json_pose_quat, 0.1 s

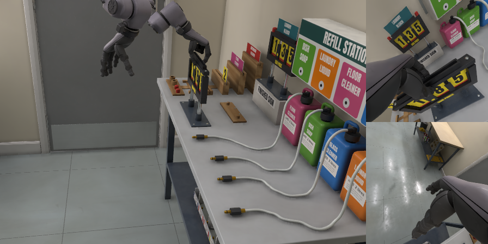R 522 16 1024, 22 9 -97, -74 -63 -23, 96, tips 15 -12 123, 26 105 124, 5 106 125, -16 106 122, -40 102 103. L 366 378 996, 3 5 -100, -13 -99 -6, 18, tips 15 -30 125, 22 -63 126, 5 -64 125, -12 -43 56, -28 -40 50. Base. Camera 1720 -200 1453, -83 32 -45, 33 94 6
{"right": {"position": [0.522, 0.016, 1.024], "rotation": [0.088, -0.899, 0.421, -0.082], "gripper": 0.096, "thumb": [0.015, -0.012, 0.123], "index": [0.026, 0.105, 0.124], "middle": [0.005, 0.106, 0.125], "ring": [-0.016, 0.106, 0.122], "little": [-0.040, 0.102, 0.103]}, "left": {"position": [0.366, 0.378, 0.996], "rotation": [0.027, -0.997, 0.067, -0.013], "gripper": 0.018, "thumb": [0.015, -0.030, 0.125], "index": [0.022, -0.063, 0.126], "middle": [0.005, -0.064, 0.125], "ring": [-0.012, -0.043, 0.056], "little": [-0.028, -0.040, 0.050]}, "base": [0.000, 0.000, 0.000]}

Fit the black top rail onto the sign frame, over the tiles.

{"left": {"position": [0.366, 0.378, 0.989], "gripper": 0.019, "thumb": [0.015, -0.029, 0.125], "index": [0.022, -0.064, 0.126], "middle": [0.005, -0.065, 0.125]}}
